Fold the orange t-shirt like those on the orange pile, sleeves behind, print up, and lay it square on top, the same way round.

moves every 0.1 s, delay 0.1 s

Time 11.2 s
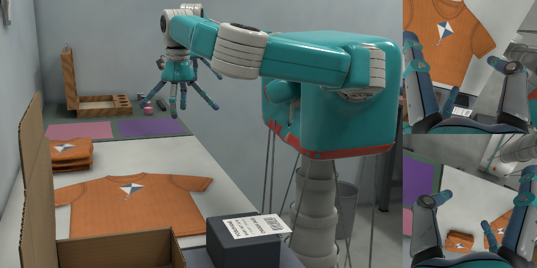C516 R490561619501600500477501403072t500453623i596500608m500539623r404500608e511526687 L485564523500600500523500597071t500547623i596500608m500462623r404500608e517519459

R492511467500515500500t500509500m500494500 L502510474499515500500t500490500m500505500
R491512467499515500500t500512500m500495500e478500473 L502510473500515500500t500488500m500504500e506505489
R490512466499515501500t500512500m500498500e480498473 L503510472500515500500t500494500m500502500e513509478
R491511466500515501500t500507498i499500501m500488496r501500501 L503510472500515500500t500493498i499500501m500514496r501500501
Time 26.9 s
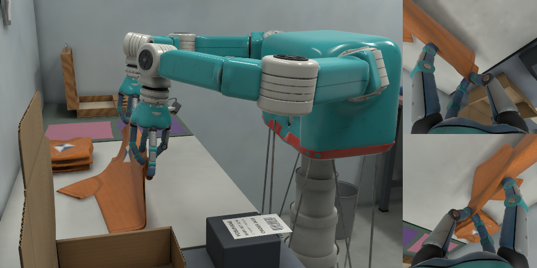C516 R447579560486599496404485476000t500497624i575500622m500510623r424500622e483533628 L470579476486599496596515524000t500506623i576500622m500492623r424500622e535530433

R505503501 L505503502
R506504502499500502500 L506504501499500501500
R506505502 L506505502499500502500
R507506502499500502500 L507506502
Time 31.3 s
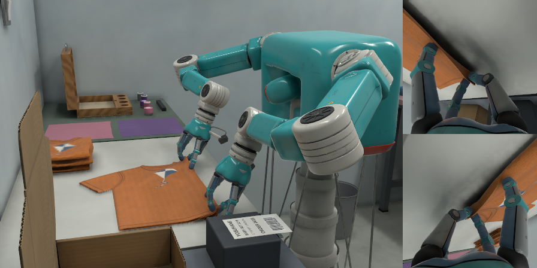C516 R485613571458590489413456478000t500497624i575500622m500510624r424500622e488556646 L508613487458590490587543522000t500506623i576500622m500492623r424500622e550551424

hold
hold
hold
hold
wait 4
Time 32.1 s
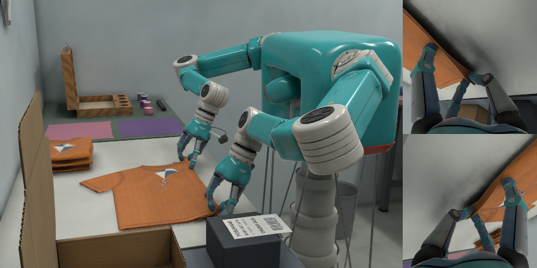C516 R485613571458590489413457478000t500497624i575500622m500510624r424500622e488556646 L508613487458590489587543522000t500506623i576500622m500492623r424500622e550551424

hold
hold
hold
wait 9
Rt500520483i504500498m500469474r496500498 Lt500480484i503500499m500530474r497500498
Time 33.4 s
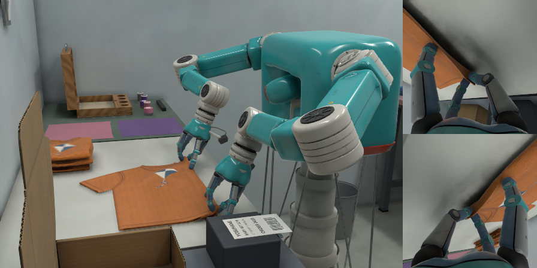C516 R485613571458590489413457478000t500497623i575500622m500510624r424500622e488556646 L508613487458590490587543522000t500506623i576500622m500492623r424500622e550551424

R501498500t500498495i512500494m500492491r489500494 L501498501t500501495i511500494m500507492r488500494
Rt500481500i516500491m500514499r484500491 Lt500518499i517500489m500483499r484500491
Rt500479500i514500491m500520500r486500491 Lt500523500m500477500r486500491
Rt500475501m500524502r489500492 L501499500t500523502i510500493m500474502
Rt500487501i504500496m500513502 Lt500511501m500486501r496500497
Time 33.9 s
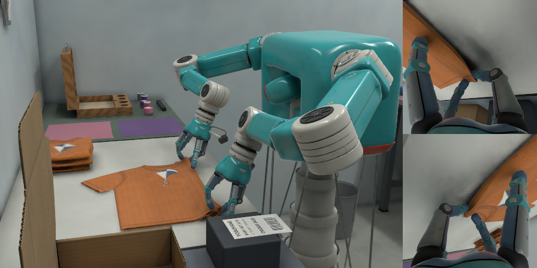C516 R485612571458590489413457478021t500483623i590500614m500517621r410500614e488556645 L508612487458590489587543522023t500519622i589500614m500483622r410500614e550551424

Ri503500497m500505501r495500495 Lt500503501i503500498m500495501r497500497
Rr497500497 Lt500499500i503500498r497500497
Rt500501500i504500497m500499500 Lm500501500r496500496
R502498501r497500497 L501498500i501500499m500501500
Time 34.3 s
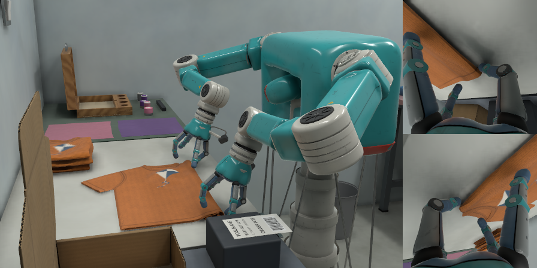C516 R485612571458590489413457478047t500470623i591500613m500530623r406500610e488556645 L508612487458590489587543522047t500530623i595500609m500470623r407500611e550551424

hold
Ri503500497r497500497 L502498500
R501498500i503500497r497500497 L502498501
R502498500
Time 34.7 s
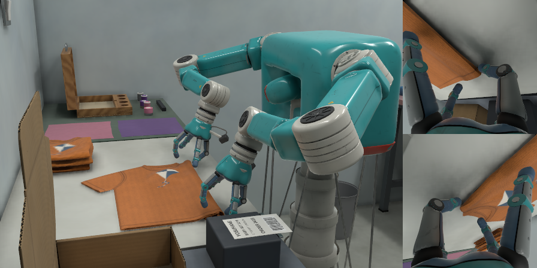C516 R486612571458590489413457478046t500471623i594500611m500530623r406500611e488556646 L509612487458590489587543522046t500529623i596500609m500470623r404500608e551551424

Ri502500498 L501498501
R501498501 L502498500
R501498501
R502498501i502500498 L501498501
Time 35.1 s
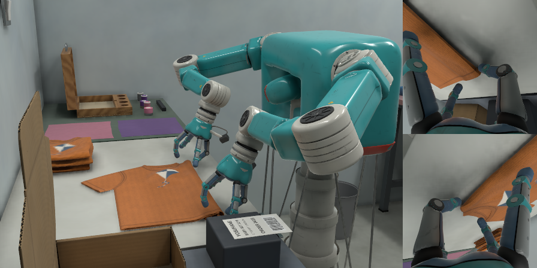C516 R486612571458590489413457478046t500471623i593500612m500530623r406500611e488556646 L509612487458590489587543522046t500529623i596500608m500470623r404500608e550551424

R503494500 L501493504500501500500e507518500
R503488500500500499500i502500498 L503488503500501499500e520544503
R503485500501500498500i502500498 L504486500500500498500e528565511
R502485501501500498500i502500498 L503485499500500498500e527574524
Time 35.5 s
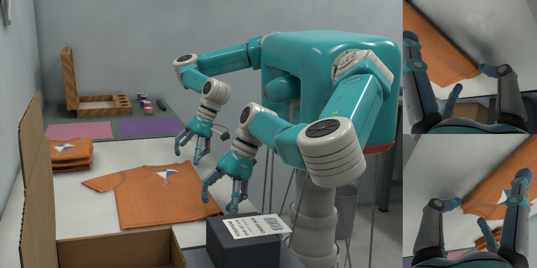C516 R487610571459590489412457478046t500471623i591500613m500530623r406500611e487554646 L510609488459591490588542521046t500529623i596500608m500470623r404500608e554560424

R501485501501500497500 L502485498500499497500e517562529
R500483500501500496500 L501484498501499496500e501525516
R498483499501500495500i504500497 L498483499501500496500e487492501
R493483498502500495500 L493482498501500495500e481478494
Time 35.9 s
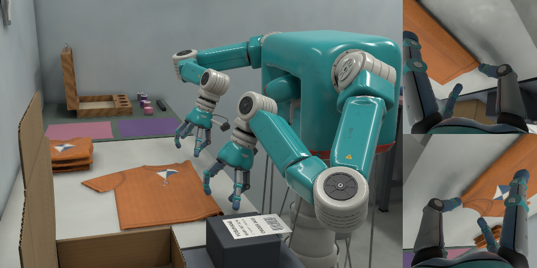C516 R487603572463592491410462478046t500471623i590500614m500530623r406500611e486550645 L510603487463593491590538523046t500529623i596500608m500470623r404500608e561583433

R488484497502500494500 L489484497501500494500e481475494
R484485496502500494500i503500497 L484485496502499494500e482474494
R481487495501500494500i503500497 L481486496502500494500e483474495
R479489495501500494500i503500497 L480489495502500494500e485475496
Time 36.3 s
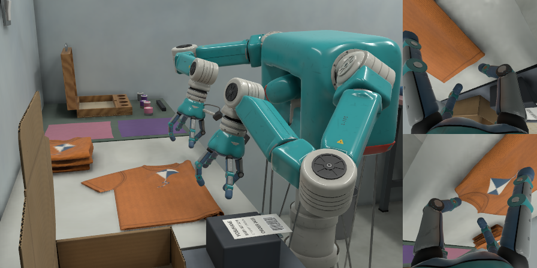C516 R483597570471596493407470477046t500471623i593500611m500530623r406500611e485545645 L506597486471595493593530523046t500529623i596500608m500470623r404500608e553572430

R479491495502500495500 L479491495501500495500e487476496
R481494495502500496500i503500497 L481493495501500496500e489478497
R485495496501500497500i503500497 L485495496501500497500e492482498
R493497498 L492497497
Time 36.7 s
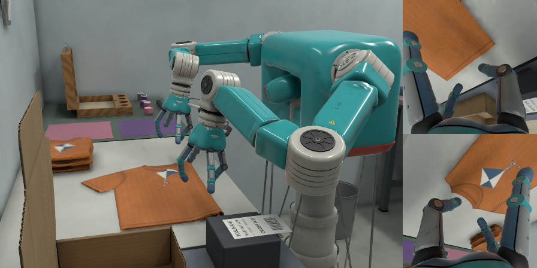C516 R474593568480598495405479476046t500471623i593500612m500530623r406500611e485542643 L497593484479598495595522524046t500529623i596500608m500470623r404500608e547562429

R499498499
L501498500500500500500
hold
R499499500 L499499500
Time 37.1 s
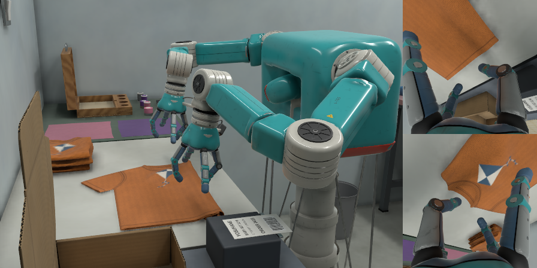C516 R472593568481598495405480476046t500471623i592500612m500530623r406500611e484542642 L495593483481598495595520524046t500529623i596500608m500470623r404500608e546559429

R493500498500500499500 L492500499501500499500e496492500
R486501496501500497500 L485501497501500497500e492487501
R481502495501500496500 L481502496501500496500
R480504494501500496500 L480503495501500496500
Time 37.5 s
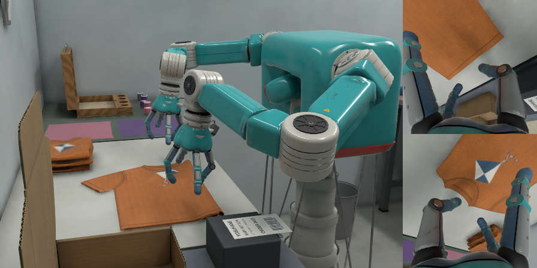C516 R467593567484599496404483476046t500471623i592500612m500530623r406500611e484542641 L490593482484599496596517524046t500529623i596500608m500470623r404500608e544556429

R480506494501500496500 L479505495501500496500
R479508494501500496500 L478508495501500496500
R480510494501500495500 L479510495501500496500
R482512495501500495500 L481511495501500495500
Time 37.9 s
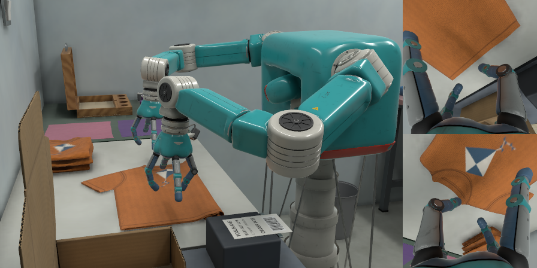C516 R458597564491600498403491476046t500471623i592500612m500530623r406500611e484543635 L480597480491600498597510524046t500529623i596500608m500470623r404500608e539556433

R485513496501500495500 L484512496501500495500
R488514497501500496500 L487514497501500496500
R490515498501500498500 L490516498501500497500
R493516498501500499500 L493516499
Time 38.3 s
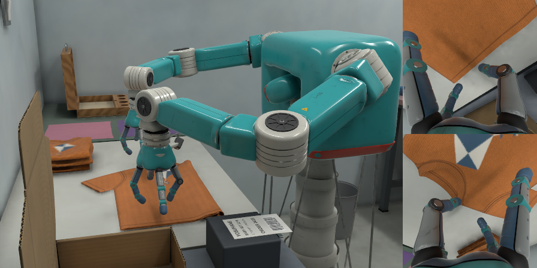C516 R452604562498600499403498476046t500471623i592500612m500530623r406500611e484546629 L473603478498600499597502524046t500529623i596500608m500470623r404500608e534558438

R495516498 L495516498500500499500
R496516498500500500500 L496517499
R498515499500500499500 L498516499
R499512500 L500513499500500500500
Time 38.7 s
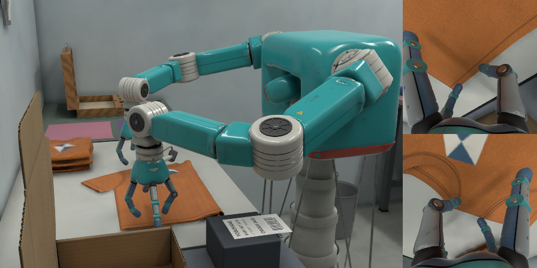C516 R449612562500600500403500476046t500471623i592500612m500530623r406500611e485550625 L471611478500600500597500524046t500529623i596500608m500470623r404500608e533560440

R500507500 L500507500
R501503500 L500503501
R501502501 L501502501
R501502500 L501502500
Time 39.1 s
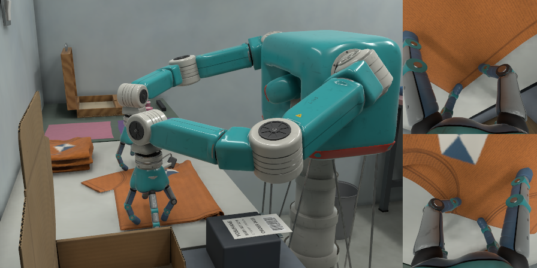C516 R449615562500600500403500476046t500471623i592500612m500530623r406500611e485553624 L470615478500600500597500524046t500529623i596500608m500470623r404500608e533562441

R501502500 L501501500
R501502500 L501501500
hold
hold
Rt500505500m500495500r497500498 Lt500496500m500505500
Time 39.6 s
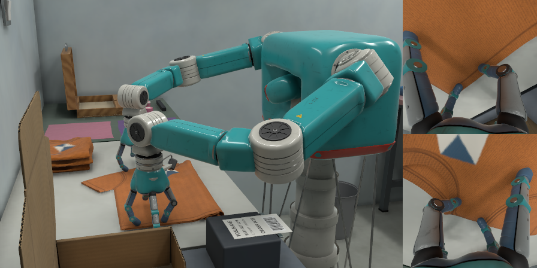C516 R449616562500600500403500476045t500471623i592500612m500529623r406500611e485553623 L470616478500600500597500524045t500529623i596500608m500471623r404500608e533563441

hold
Rt500505500
Rt500505500m500496500 Lt500496500m500504500
Rt500505500m500496500 Lt500496500m500504500
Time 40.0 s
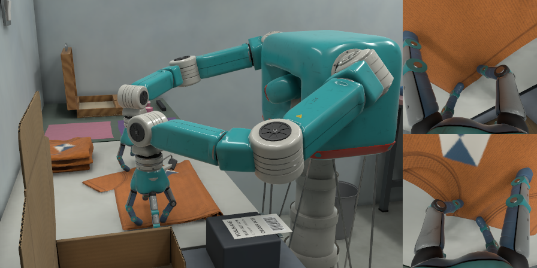C516 R449616562500600500403500476036t500476623i592500612m500525623r404500609e485553623 L470616478500600500597500524037t500526623i596500608m500475623r404500608e533563441

Rm500496500 Lm500504500
Rt500504500m500496500 Lt500496500m500504500
Rt500504500m500496500 Lt500496501m500504501
Rt500504501m500496501 Lm500504501
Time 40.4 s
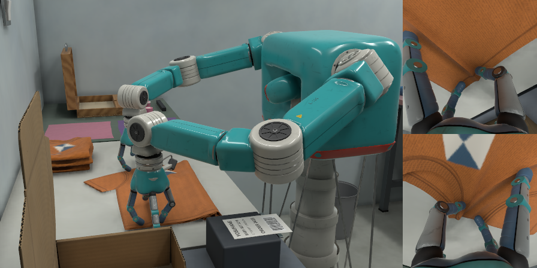C516 R449616562500600500403500476026t500481623i592500612m500521623r404500608e485553623 L470616478500600500597500524029t500521623i596500608m500479623r404500608e533563441

Rt500504501m500496501 Lt500496500m500504500
Rt500504500m500496500 Lt500495500m500505500
R500501501t500505500m500495500 Lt500495500m500505500
Rt500505500m500495500 Lt500496500m500505500
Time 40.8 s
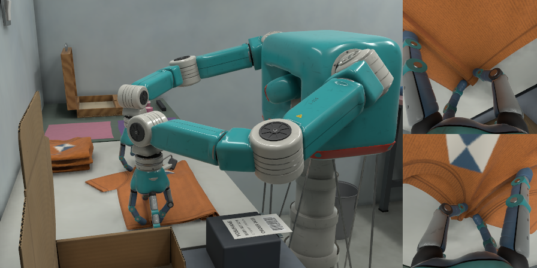C516 R449616562500600500403500476017t500487623i592500612m500516623r404500608e485553623 L470616478500600500597500524018t500515623i596500608m500484623r404500608e533563441

Rt500504500 Lt500495500m500505500
Rt500505500m500495500 Lt500495500m500505500
Rt500505500m500495500 Lt500496500m500505500
Rt500505500m500495500 Lt500496500m500505500
